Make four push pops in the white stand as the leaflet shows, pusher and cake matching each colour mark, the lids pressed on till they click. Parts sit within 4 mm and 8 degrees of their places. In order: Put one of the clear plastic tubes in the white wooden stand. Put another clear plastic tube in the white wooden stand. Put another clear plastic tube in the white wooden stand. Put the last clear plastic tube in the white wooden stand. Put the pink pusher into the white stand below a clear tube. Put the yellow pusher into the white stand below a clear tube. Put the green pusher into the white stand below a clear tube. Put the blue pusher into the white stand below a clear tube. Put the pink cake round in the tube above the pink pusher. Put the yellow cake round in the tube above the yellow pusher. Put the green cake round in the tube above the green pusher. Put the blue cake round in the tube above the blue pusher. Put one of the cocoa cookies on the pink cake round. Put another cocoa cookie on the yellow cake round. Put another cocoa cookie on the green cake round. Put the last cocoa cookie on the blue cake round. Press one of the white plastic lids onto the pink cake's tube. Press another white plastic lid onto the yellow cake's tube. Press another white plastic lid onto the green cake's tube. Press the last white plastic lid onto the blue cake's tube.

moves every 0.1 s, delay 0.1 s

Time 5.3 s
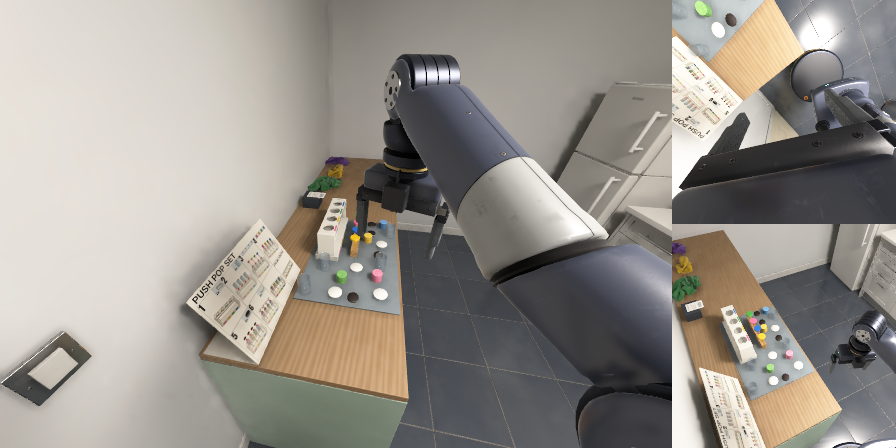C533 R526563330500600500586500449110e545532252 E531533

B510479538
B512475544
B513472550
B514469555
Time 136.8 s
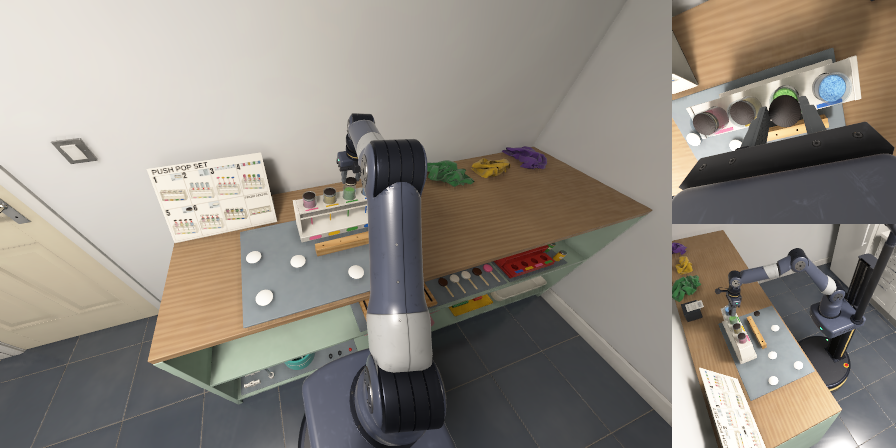C546 R514629432493597524596500529044e524554334 E483546

R500508499
hold
hold
hold
R501502499
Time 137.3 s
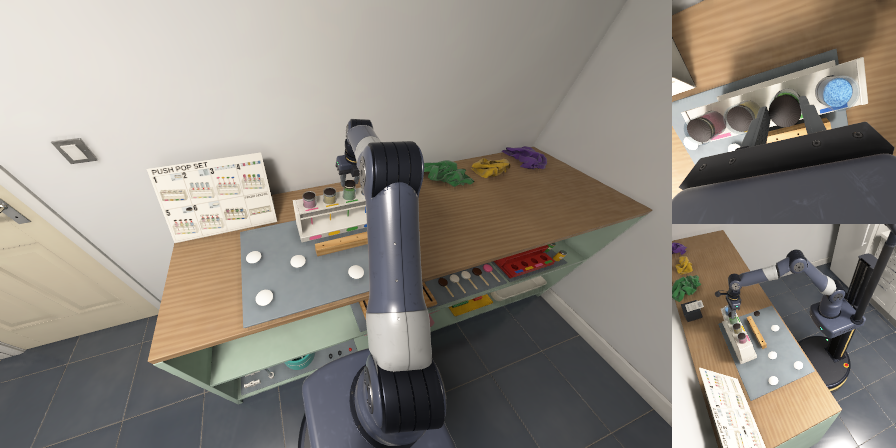C546 R514631432493597525596500529044e524554335 E483546

R501505499
R500506499
R500504499500500500516
R500502499
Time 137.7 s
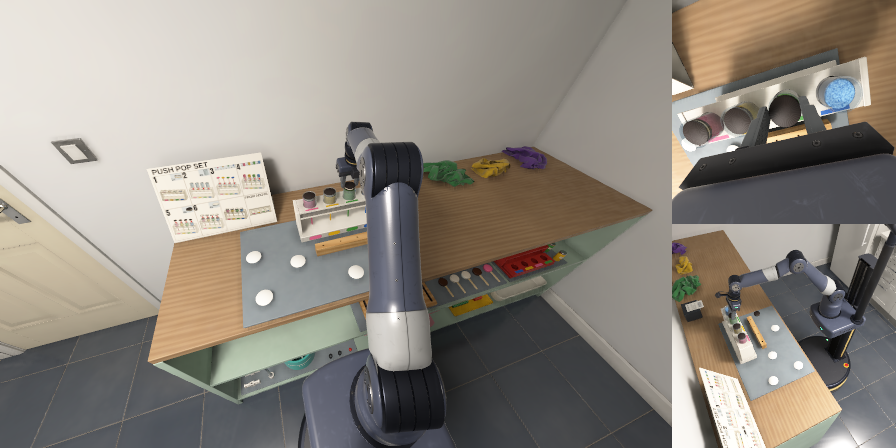C546 R514634432493597525596500529048e524555335 E483546

hold
hold
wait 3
R501499498
hold
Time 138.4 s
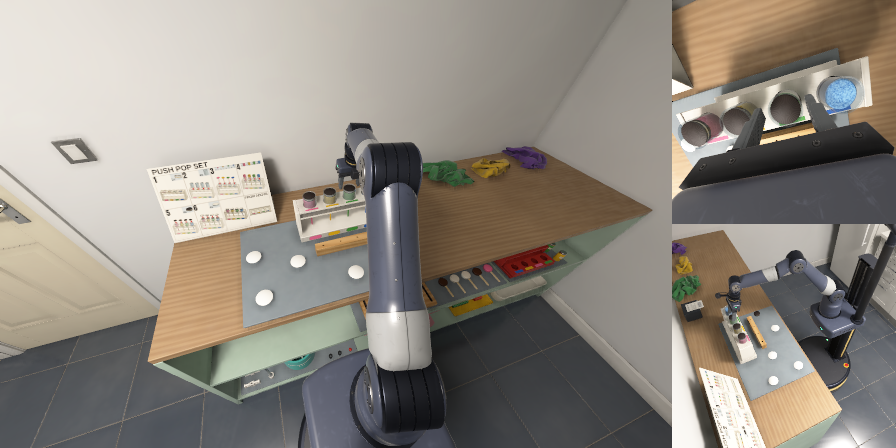C546 R514634432493597525596500530060e524555335 E483546

hold
R501499499
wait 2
R505493494
R512488489
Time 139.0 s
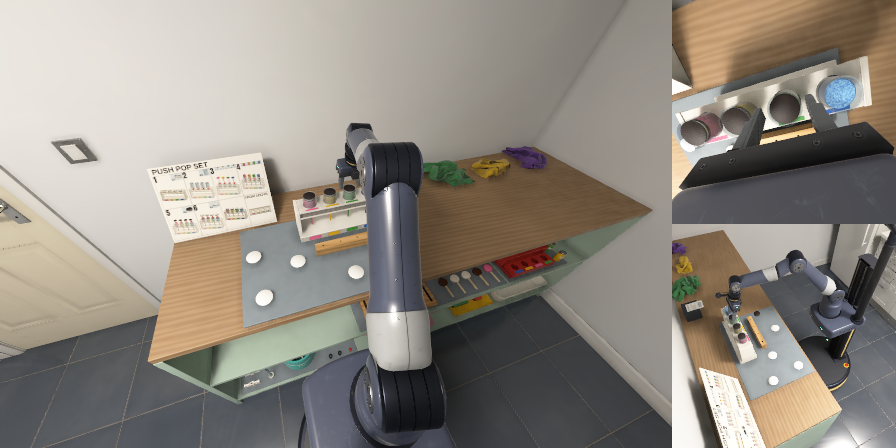C546 R515633431493597524596500530060e524554334 E483546

R523494480
R532505473
R535513470
R535517469
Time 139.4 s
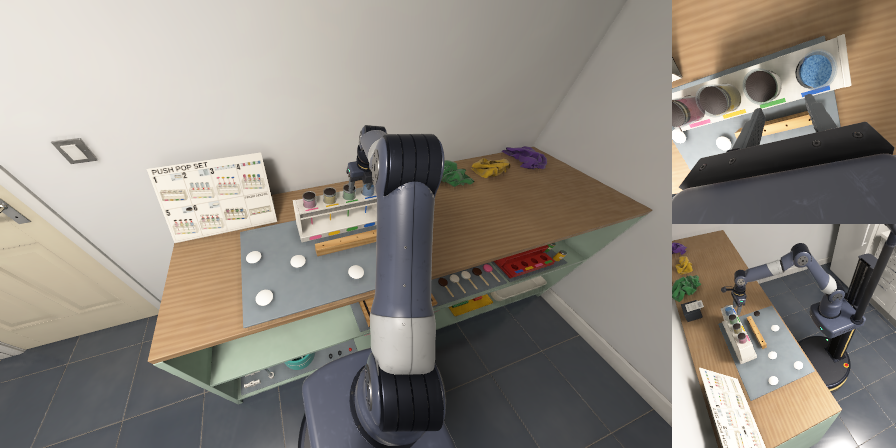C546 R527635421492597525596500530060e530547327 E483546

R534520470
R533522471
R532526472500500500500
R531528473
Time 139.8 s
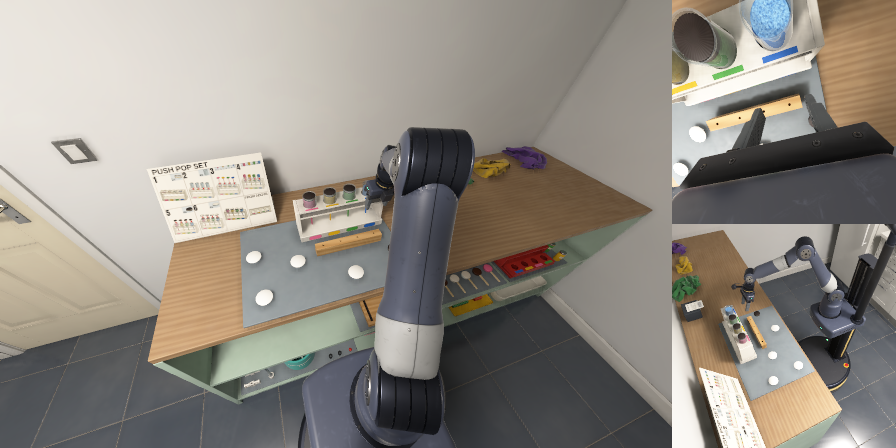C546 R541645408492596525596500530060e536543322 E483546

R530530474
R528532476
R525535479
R521537481
